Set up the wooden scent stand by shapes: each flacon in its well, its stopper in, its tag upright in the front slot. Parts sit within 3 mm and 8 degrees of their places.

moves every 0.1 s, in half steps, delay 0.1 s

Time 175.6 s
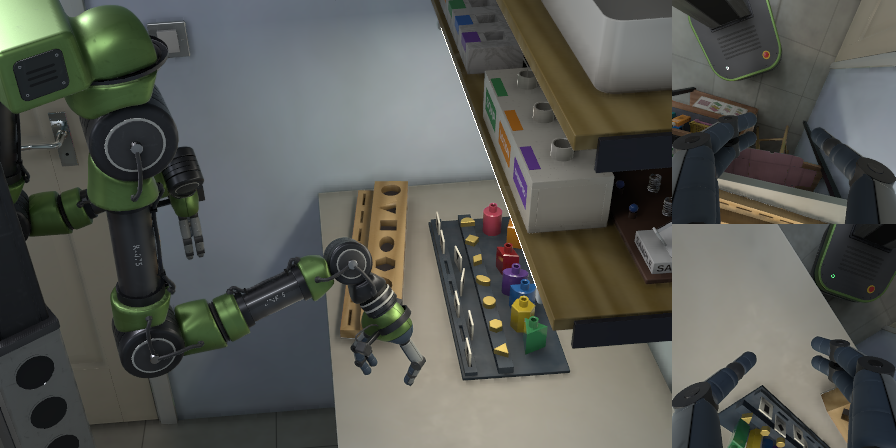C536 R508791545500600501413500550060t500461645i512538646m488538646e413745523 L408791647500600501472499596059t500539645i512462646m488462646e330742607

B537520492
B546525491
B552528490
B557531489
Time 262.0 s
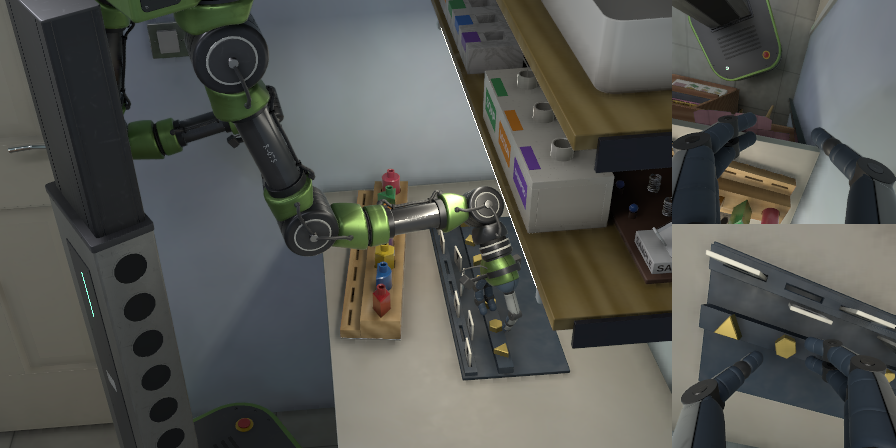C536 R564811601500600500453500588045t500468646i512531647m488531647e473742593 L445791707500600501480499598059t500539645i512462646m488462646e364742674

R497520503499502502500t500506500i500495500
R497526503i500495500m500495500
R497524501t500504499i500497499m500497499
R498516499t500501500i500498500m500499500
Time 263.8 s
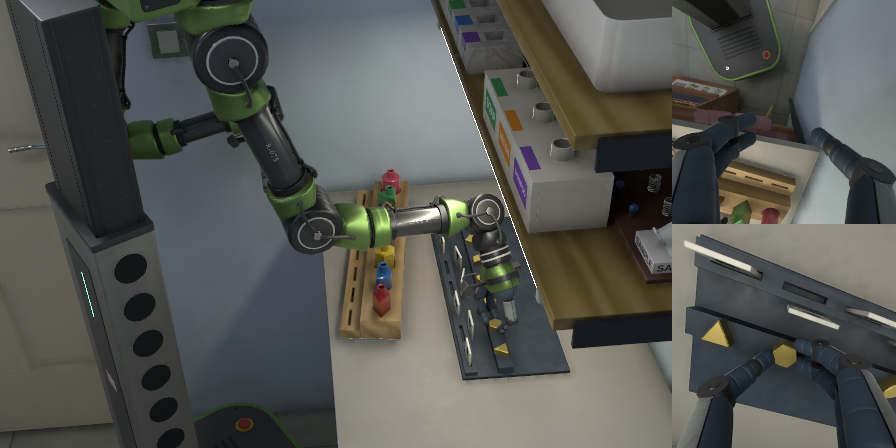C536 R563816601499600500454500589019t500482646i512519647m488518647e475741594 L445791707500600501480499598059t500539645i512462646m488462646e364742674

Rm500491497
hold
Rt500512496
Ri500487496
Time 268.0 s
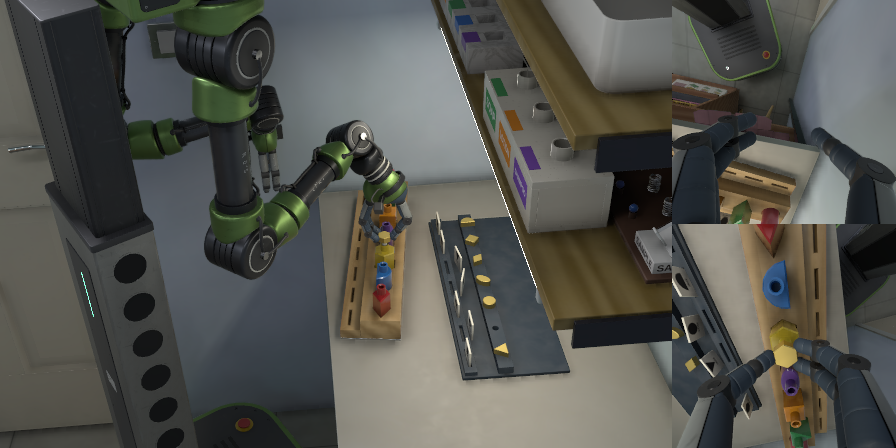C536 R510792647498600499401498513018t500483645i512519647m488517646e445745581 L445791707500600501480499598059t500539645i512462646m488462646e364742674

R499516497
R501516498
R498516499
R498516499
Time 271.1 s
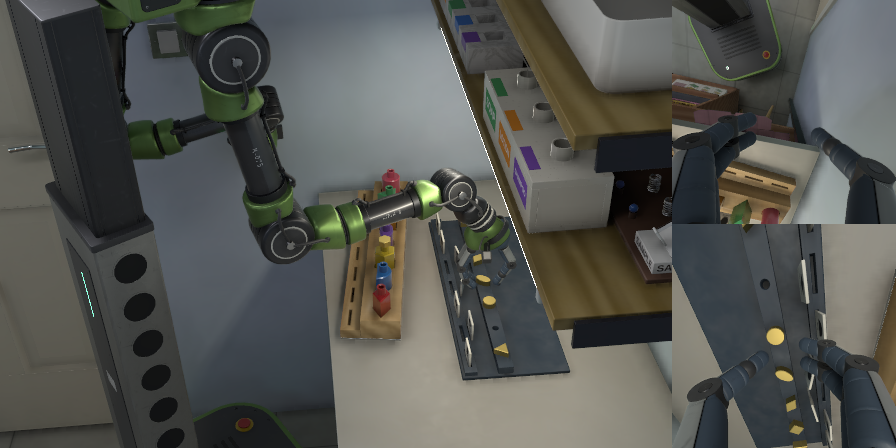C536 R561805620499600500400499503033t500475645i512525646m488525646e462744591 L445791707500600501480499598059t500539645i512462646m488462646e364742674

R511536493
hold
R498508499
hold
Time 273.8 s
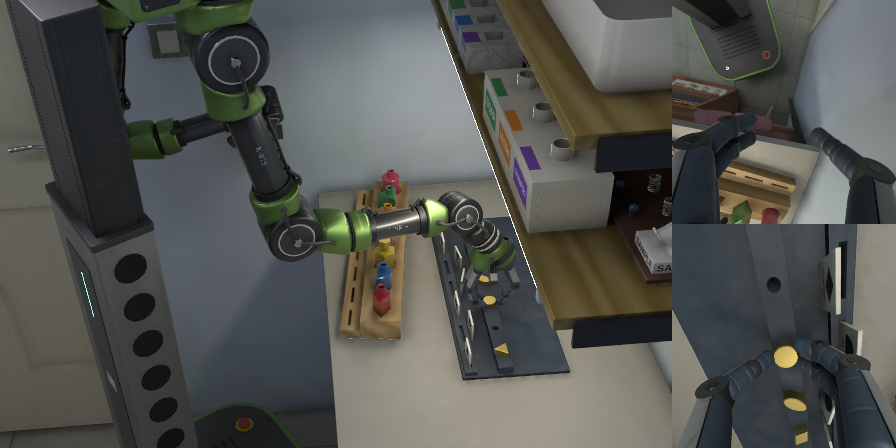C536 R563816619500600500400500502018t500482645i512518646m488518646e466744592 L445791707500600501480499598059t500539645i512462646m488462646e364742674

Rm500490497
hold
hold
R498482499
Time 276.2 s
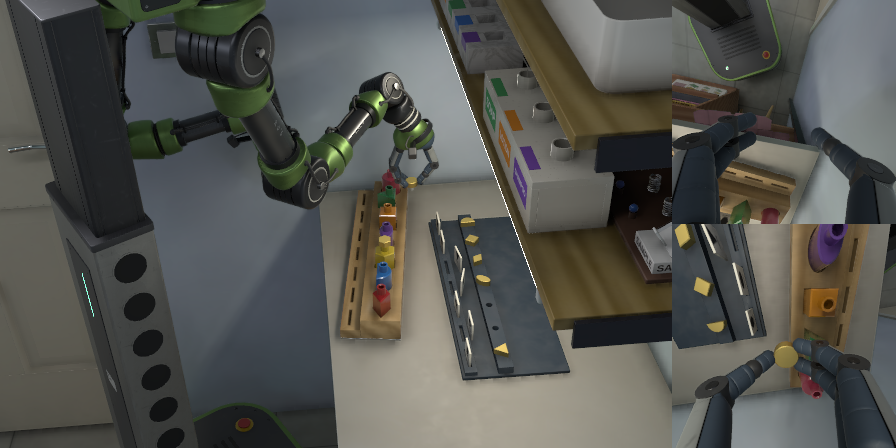C536 R527789697497600500400497500018t500483644i512518646m488517646e468737620 L445791707500600501480499598059t500539645i512462646m488462646e364742674

R449480607
R455492590
R464502570
R479514541
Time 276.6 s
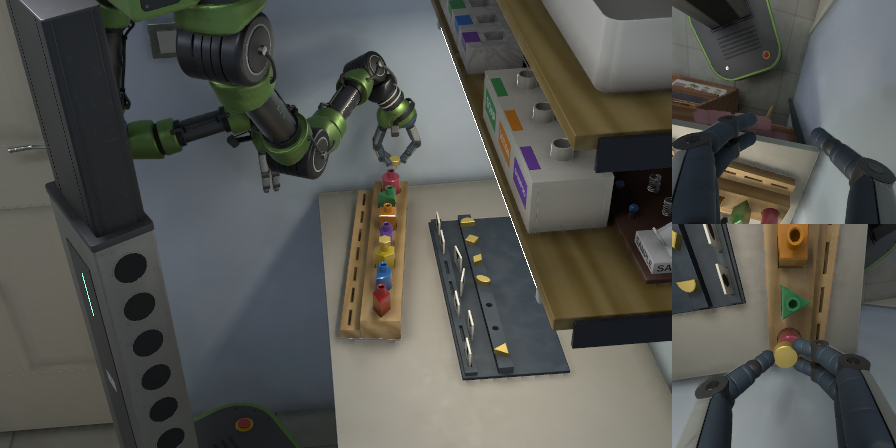C536 R518787715497600500400497500018t500482645i512517646m488517646e469729634 L445791707500600501480499598059t500539645i512462646m488462646e364742674

R489518519
R497516503
hold
R499502496502500501500
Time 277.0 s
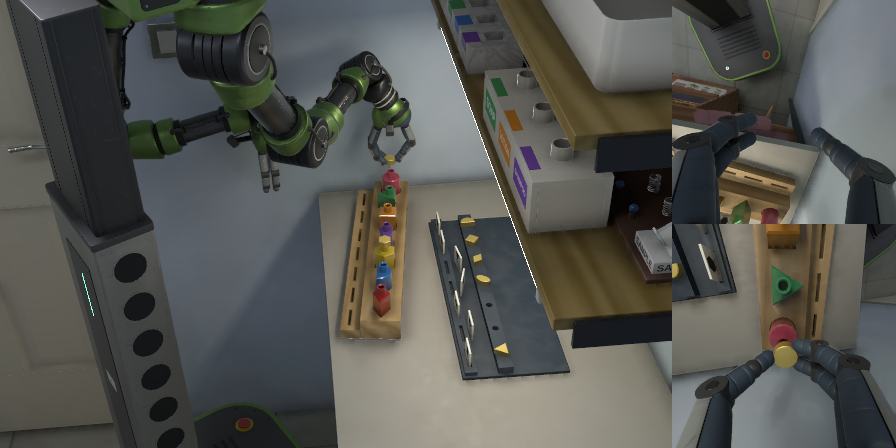C536 R516789719497600500400497500018t500482645i512517646m488517646e469726639 L445791707500600501480499598059t500539645i512462646m488462646e364742674

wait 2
R501498498
R501500498
R501504496499500497500
R501508496
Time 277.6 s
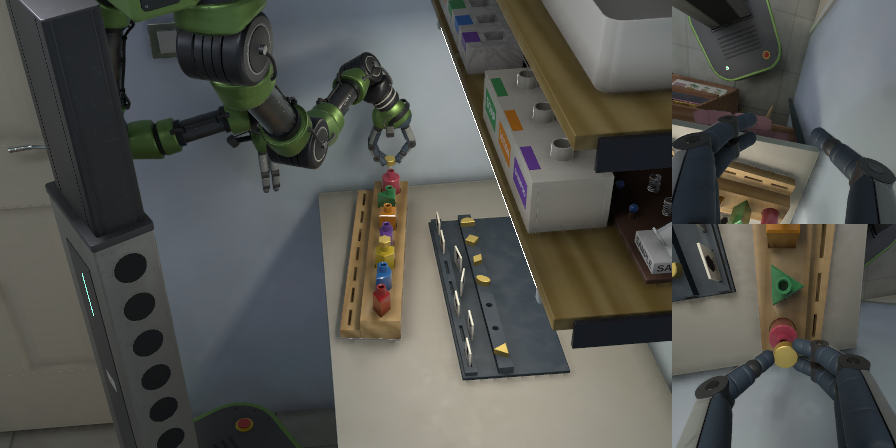C536 R516790719496600501400496500018t500482645i512517646m488517646e469727638 L445791707500600500480499598059t500539645i512462646m488462646e364742674

R501510498
R499512497
R499512497
R499512497
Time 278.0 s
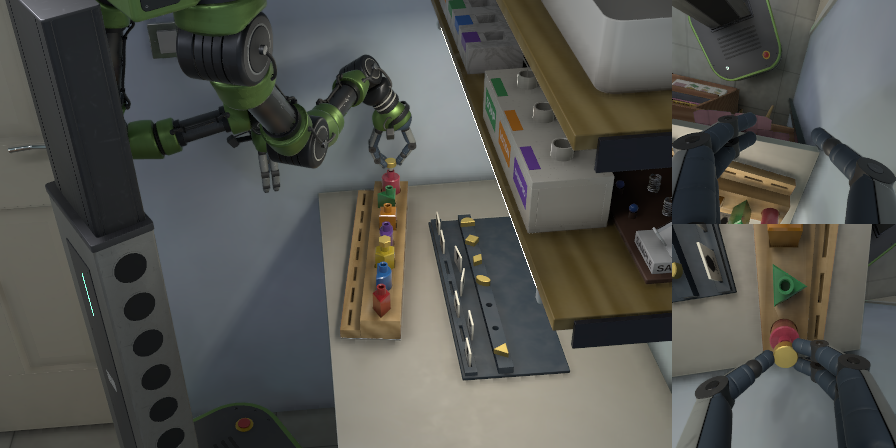C536 R517792719497600500400497500018t500482645i512517646m488517646e469726639 L445791707500600501480499598059t500539645i512462646m488462646e364742674

R499512497
R499514497
R499516497
R499516497
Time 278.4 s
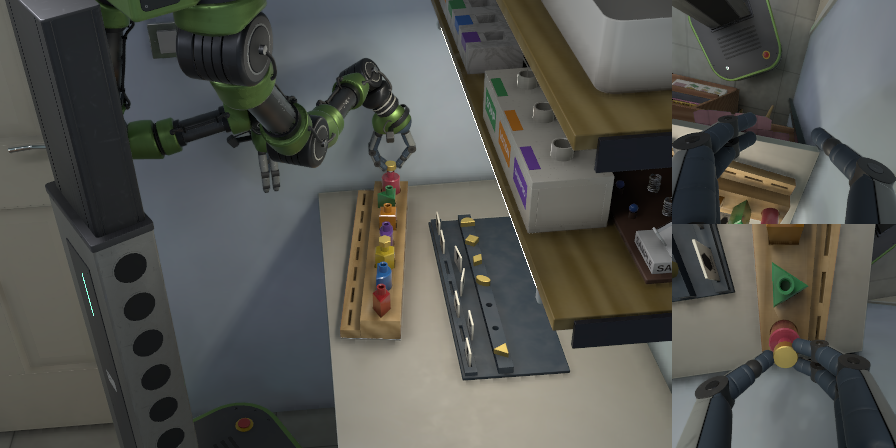C536 R517794719497600500400497500018t500482645i512517646m488517646e469726639 L445791707500600501480499598059t500539645i512462646m488462646e364742674

R499516497
R499514496
hold
R499508496
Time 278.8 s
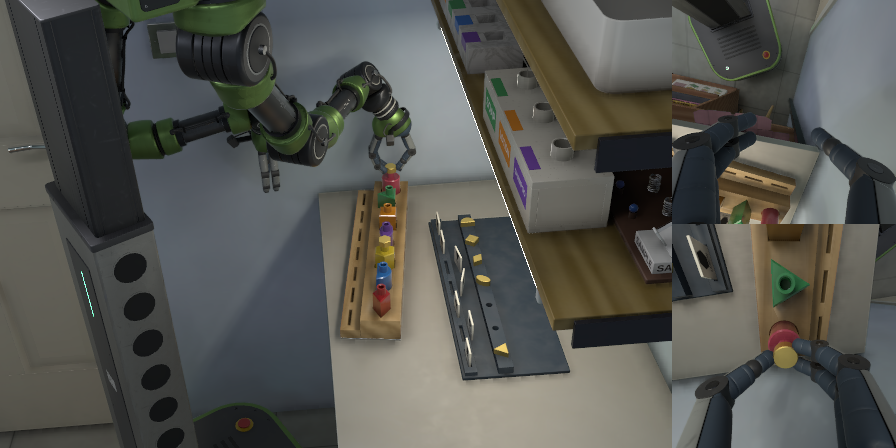C536 R517795719497600500400497500018t500482645i512517646m488517646e469726639 L445791707500600501480499598059t500539645i512462646m488462646e364742674

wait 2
R499504496t500506498i500495499m500496499
R499500496t500499500i500499500m500499500
R499498496t500498500i500501500m500501500
Rt500497500i500503500m500503500
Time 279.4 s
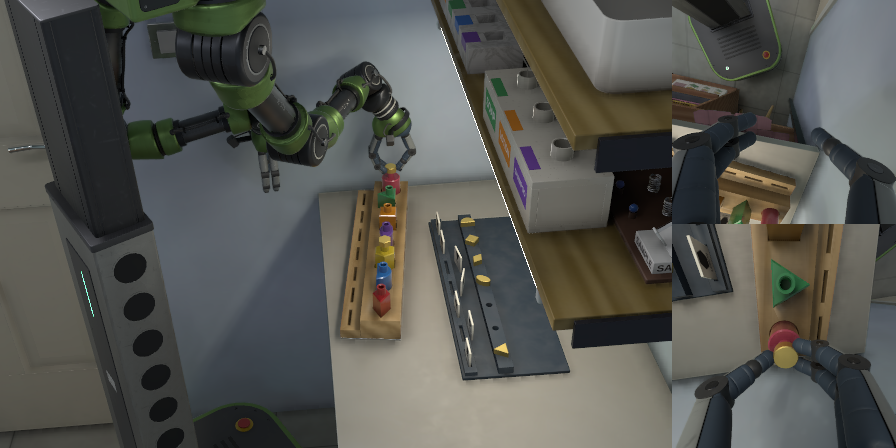C536 R517795719497600501400497500019t500481645i512518646m488517646e469726639 L445791707500600501480499598059t500539645i512462646m488462646e364742674

Rt500497500i500504500m500504500
R499494497t500496500i500505500m500505500
R499480497t500496500m500505500
R501466492500502500500m500503500
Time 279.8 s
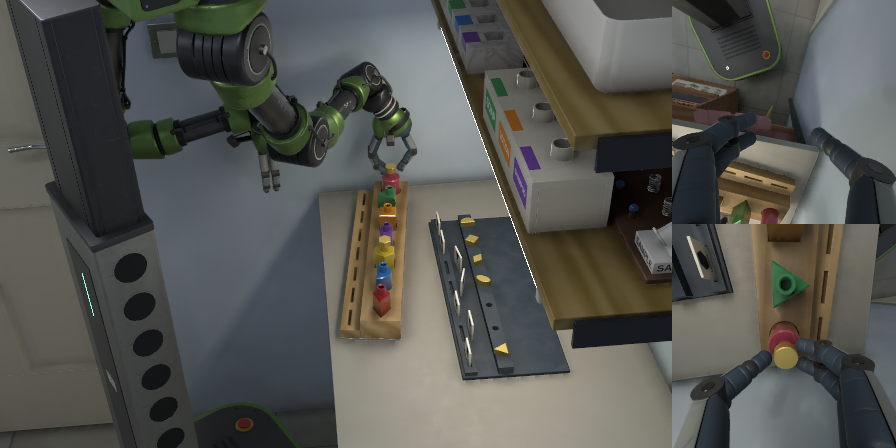C536 R517795719497600500400497500027t500478645i512522646m488521646e469726639 L445791707500600500480500598059t500539645i512462646m488462646e364742674

R508462473500508500500
R517466447500516500500
R529480415500528500500
R537492392500536500500
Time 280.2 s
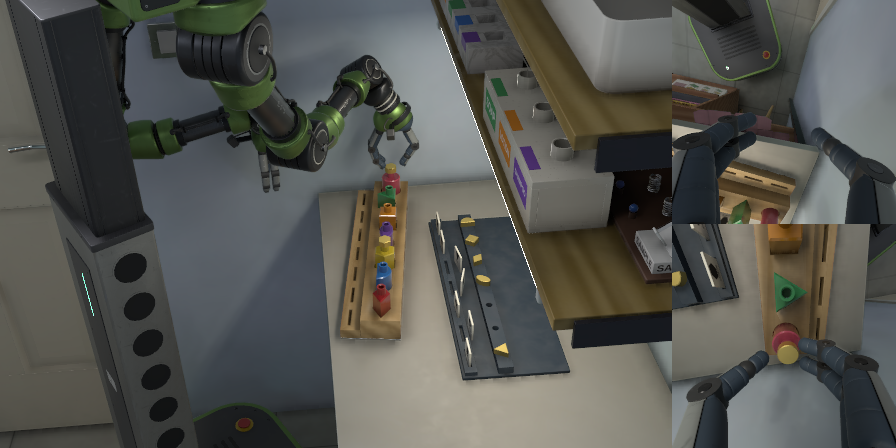C536 R518790716497600500400497504032t500475645i512524646m488524646e469728636 L445791707500600500480500598059t500539645i512462646m488462646e364742674

R541506379498542499500
R542512377498546499500
R541516381498546499500
R539516386498548499500
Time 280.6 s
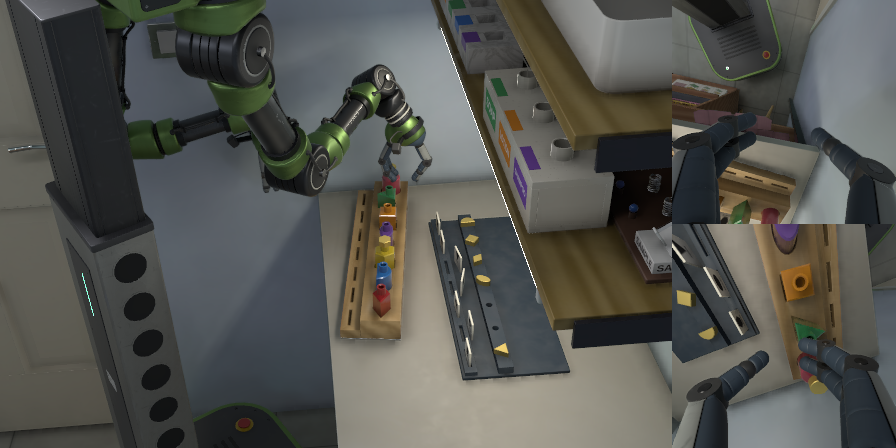C536 R524790697498600501403498526032t500475645i512524646m488524646e469735625 L445791707500600500480500598059t500539645i512462646m488462646e364742674

R535516391498548499500
R534514393498548499500
R533514397498546499500
R534512400500546500500
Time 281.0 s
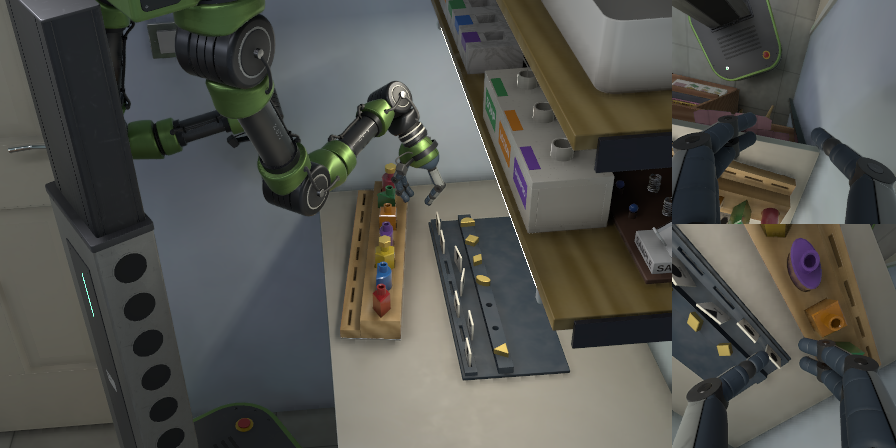C536 R531793678498600501414498552032t500475645i512524646m488524646e468738616 L445791707500600500480500598059t500539645i512462646m488462646e364742674

R533514401500546500500
R533514403500548500500
R532514405498548499500
R531512407498548499500
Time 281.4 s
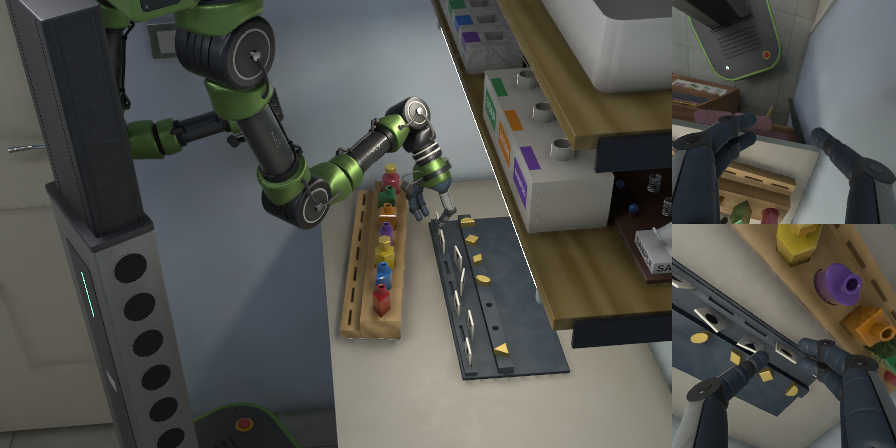C536 R537795662498600501432498573032t500475645i512524646m488524646e469740609 L445791707500600501480499598059t500539645i512462646m488462646e364742674

R531512407498548499500
R532514405498546499500
R532512405498546499500
R533512403498546499500
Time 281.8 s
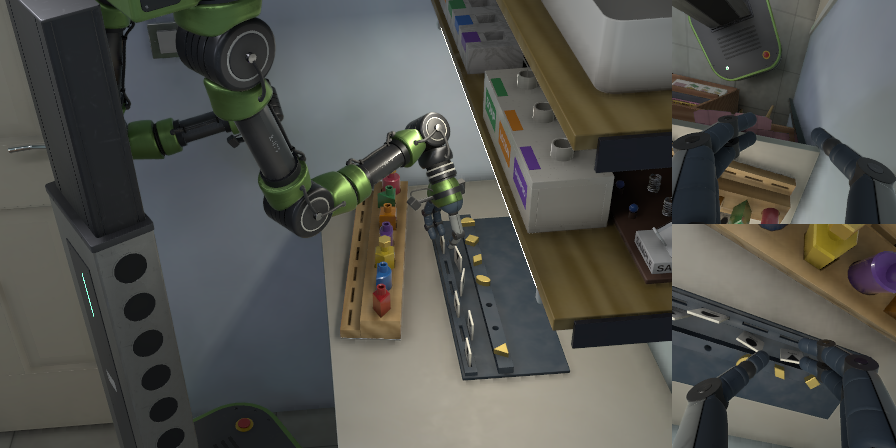C536 R542797646499600501455498589032t500475645i512524646m488524646e470741605 L445791707500600501480499598059t500539645i512462646m488462646e364742674

R533512403500548500500
R531514401500548500500
R531514401498548499500
R532514399498546499500
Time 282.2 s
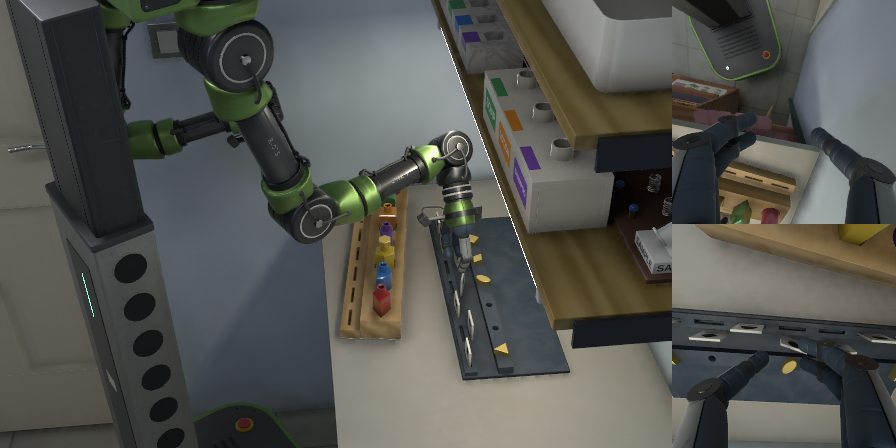C536 R548800630499600501481498598032t500475645i512524646m488524646e472741601 L445791707500600501480499598059t500539645i512462646m488462646e364742674

R535514396498546499500
R537514392498546499500
R539514386498548499500
R540516383498548499500
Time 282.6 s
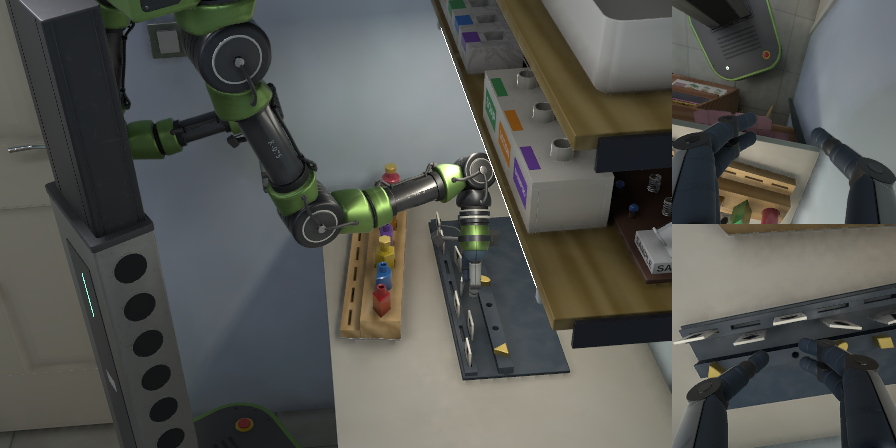C536 R554802613500600501508499600032t500475645i512524646m488524646e476741597 L445791707500600501480499598059t500539645i512462646m488462646e364742674

R538518382500544500500
R536520388500540500500
R531524403498532499500
R525524424498524499500
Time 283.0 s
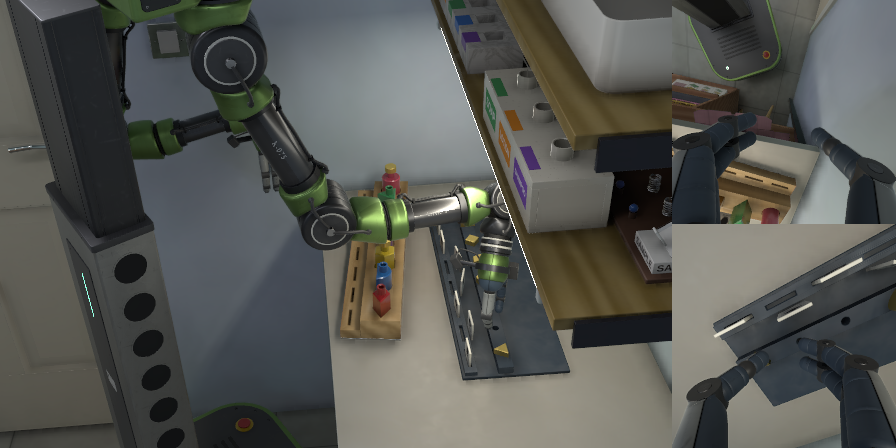C536 R560806593500600501534499594032t500475645i512524646m488524646e483739593 L445791707500600501480499598059t500539645i512462646m488462646e364742674

R516526450498516499500
R508522473
R501516490
hold
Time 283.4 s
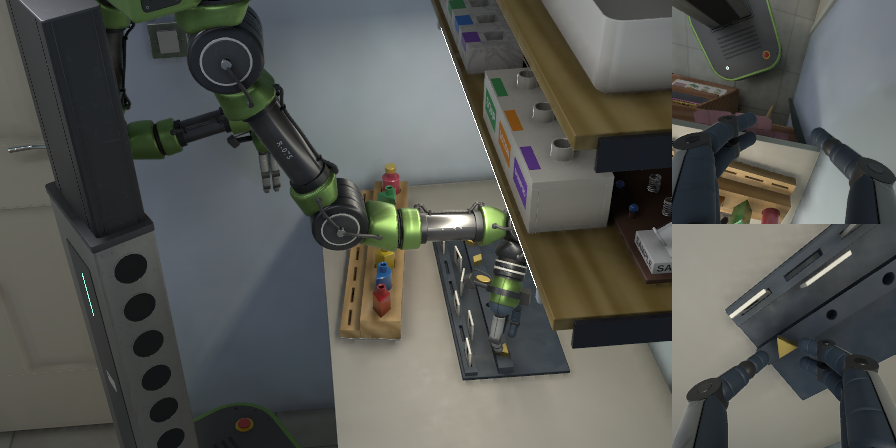C536 R564810583500600500545500589032t500475645i512524646m488524646e488736590 L445791707500600501480499598059t500539645i512462646m488462646e364742674

hold
hold
R497510501500502500500t500503500i500496500m500496500
R497520501
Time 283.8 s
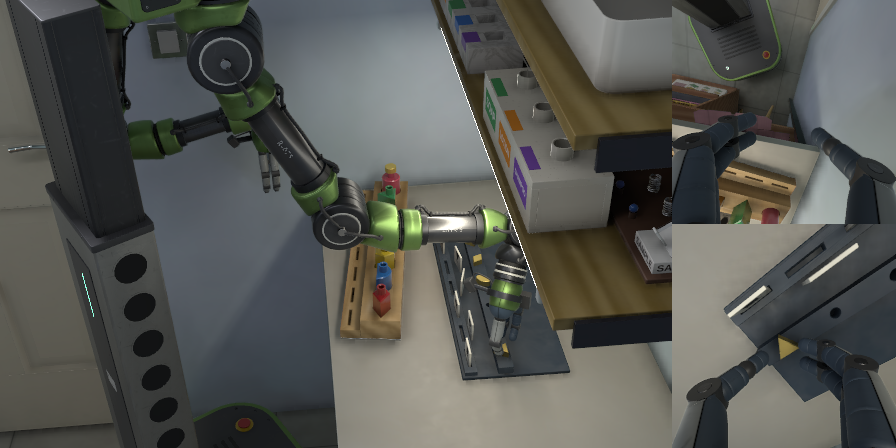C536 R564811582500600500545500589032t500475645i512524646m488524646e488736590 L445791707500600501480499598059t500539645i512462646m488462646e364742674

R497526501t500504500i500496500m500496500
R499524502t500501500i500499500m500499500
Rt500504499i500497499m500497499
Rt500501500i500499500m500499500
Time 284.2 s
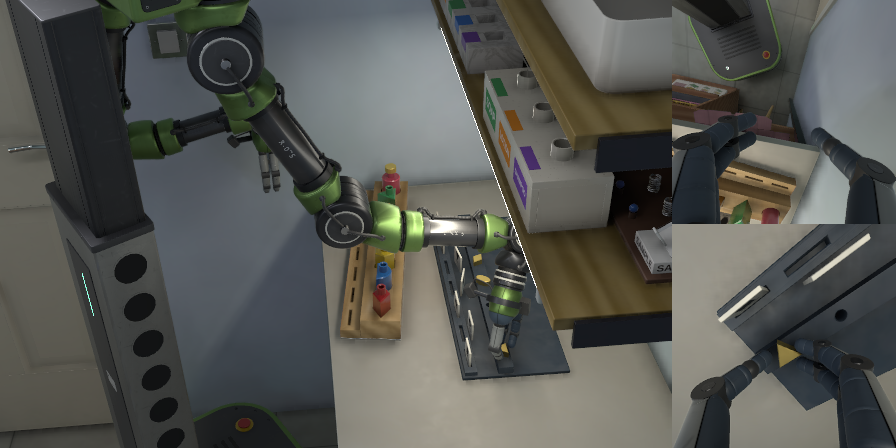C536 R564816583500600500546500589025t500478645i512520646m488520646e490736590 L445791707500600501480499598059t500539645i512462646m488462646e364742674

R498500499t500505499i500496499m500496499
Rt500500501i500500501m500500501
Rt500502500i500498500m500498500
Rt500498501i500501501m500501501
Rt500498501
R498498499t500497501
Ri500502500m500501500
Rm500501500
Rt500498501i500501500
hold
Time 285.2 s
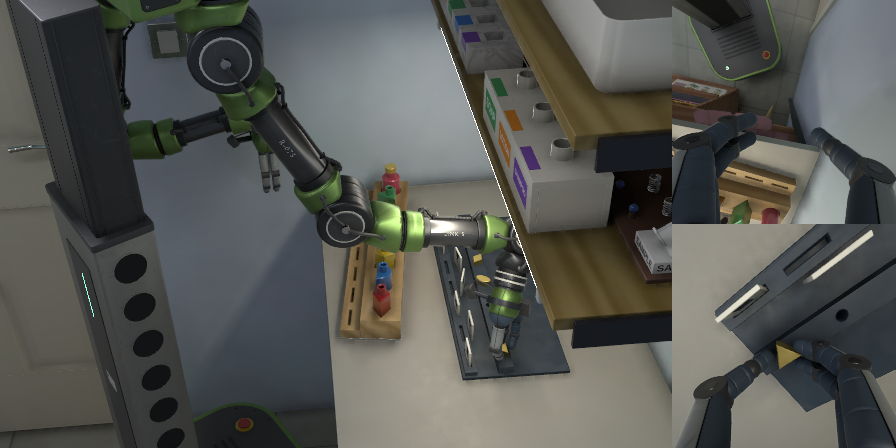C536 R564816583500600500546500589023t500480646i512520647m488519647e490735590 L445791707500600501480499598059t500539645i512462646m488462646e364742674

hold
Rt500505500i500495500m500495500
hold
Rt500506500i500495500m500495500
Rt500505500i500495500m500495500
Rt500505500i500495500m500495500
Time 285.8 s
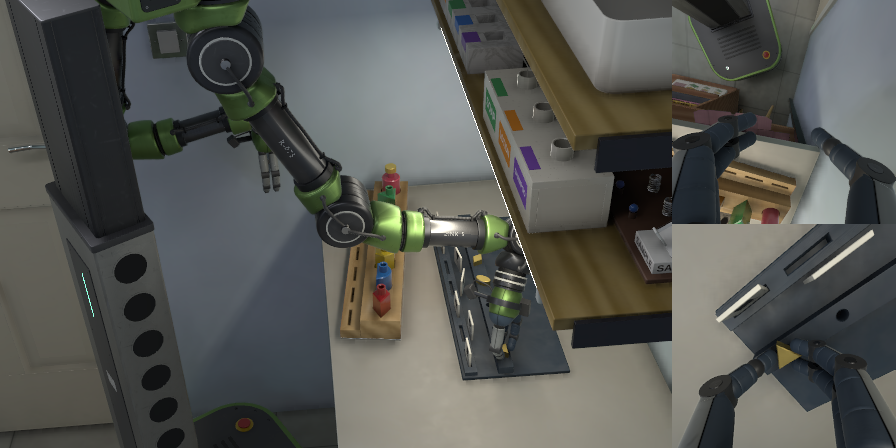C536 R564816582500600500546500589013t500484646i512515647m488514647e490735590 L445791707500600501480499598059t500539645i512462646m488462646e364742674

Rt500501500i500499500m500495500
Rm500494500
Rm500493499
Rm500493499
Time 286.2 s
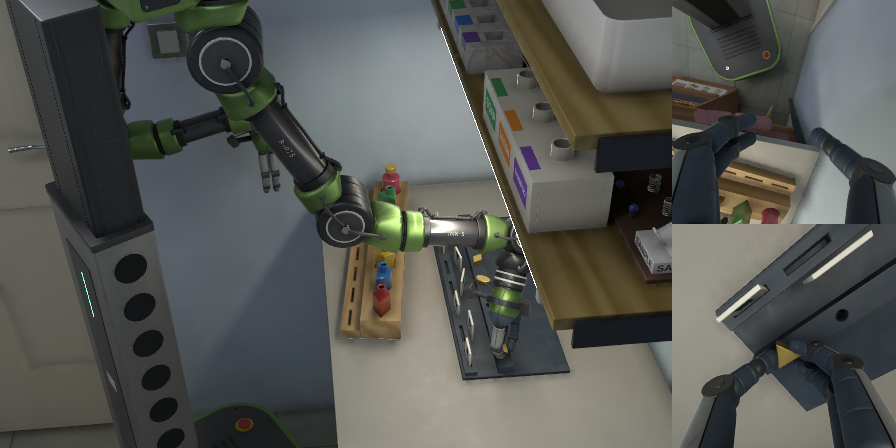C536 R564816583500600500546500589010t500485646i512514647m488511648e490735590 L445791707500600501480499598059t500539645i512462646m488462646e364742674

Rt500504498i500497499m500497498
Rt500510496i500494498m500494497
Rt500514494i500490496m500491495
Rt500514494i500490496m500489495
hold
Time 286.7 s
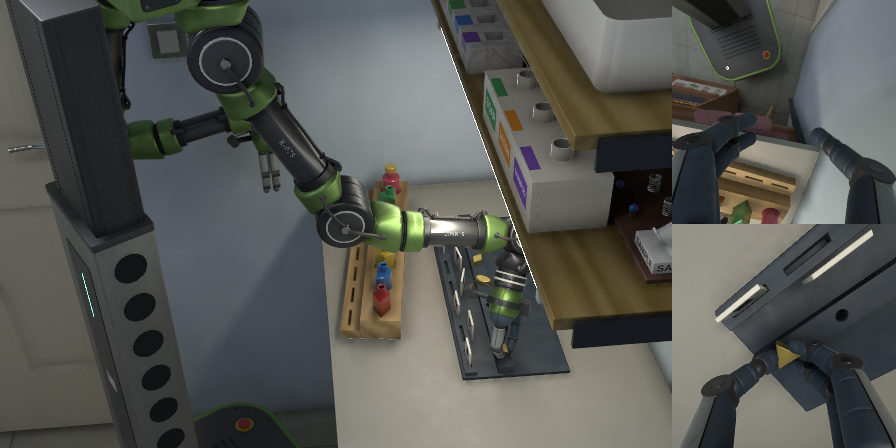C536 R564816583500600500546500589007t500487645i512513646m488510647e490735590 L445791707500600501480499598059t500539645i512462646m488462646e364742674

Rt500510496i500492497m500491497
Rt500508497i500493498m500493497
hold
hold
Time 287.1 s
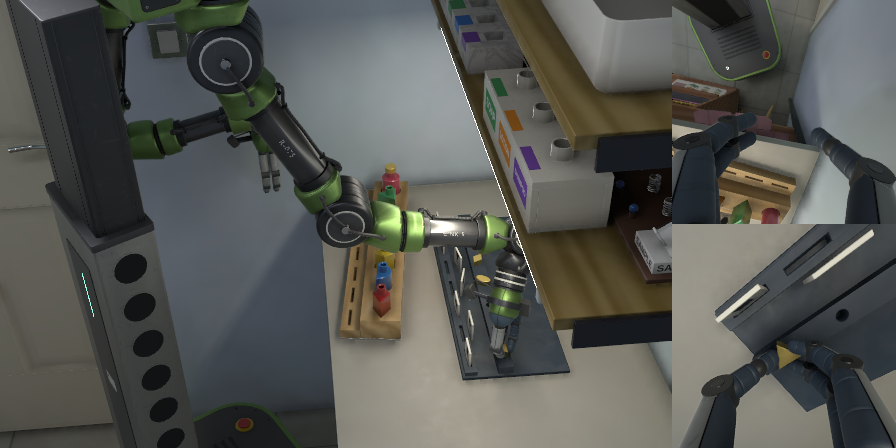C536 R564816583500600500546500589007t500487645i512512646m488510647e490735590 L445791707500600501480499598059t500539645i512462646m488462646e364742674

R497480501m500492497
R497464503
R489446517501494498500
R480440538500484500500
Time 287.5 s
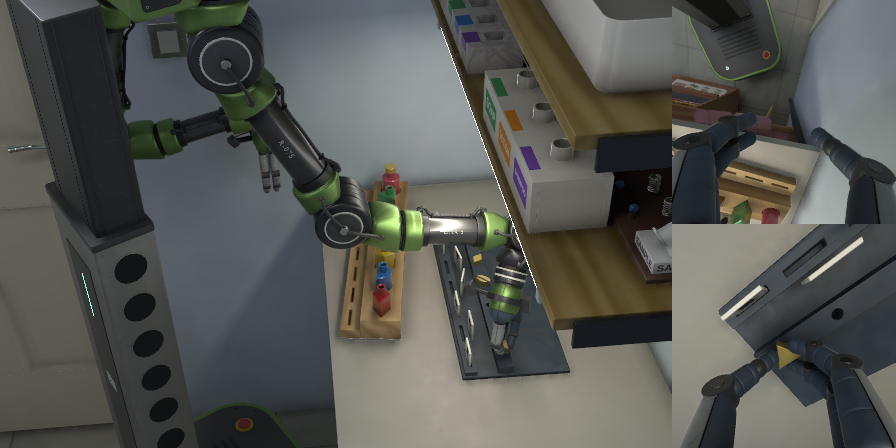C536 R564813583500600500546500589007t500487645i512513647m488510647e489736590 L445791707500600501480499598059t500539645i512462646m488462646e364742674

R467444569500472500500
R459452596500462500500t500510497i500492497m500491497
R452464610500456500500t500511496i500491496m500490496
R451472612502452501500t500512495i500490496m500489496
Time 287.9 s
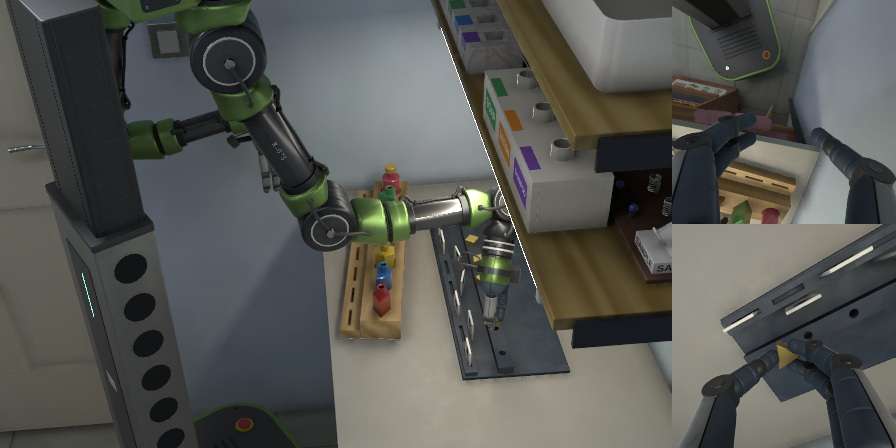C536 R559804594500600500531500595007t500487645i512512647m488510647e482739592 L445791707500600501480499598059t500539645i512462646m488462646e364742674

R453478608502452501500
R455480603502450501500
R456482599502452501500t500510496i500491497m500491496
R457482595502450501500t500508497i500493497m500492497
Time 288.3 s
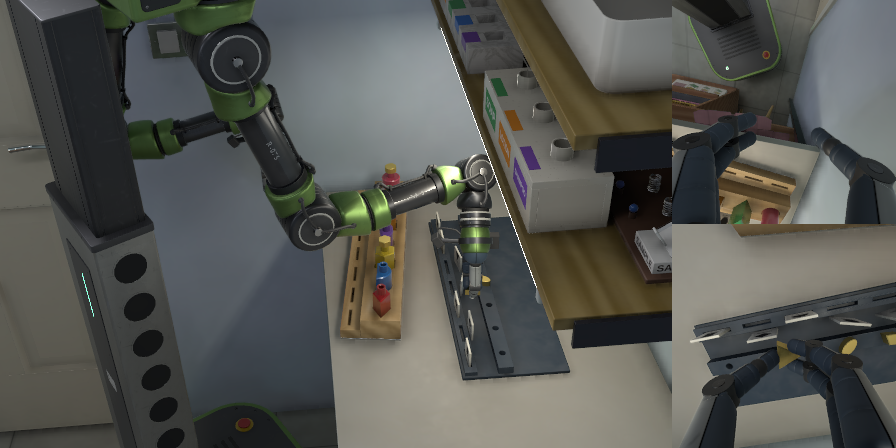C536 R552800613500600500502500600007t500487645i512512646m488510647e474741596 L445791707500600501480499598059t500539645i512462646m488462646e364742674

R459482591502452501500
R461482590502450501500
R462482588502452501500
R460484588500452500500
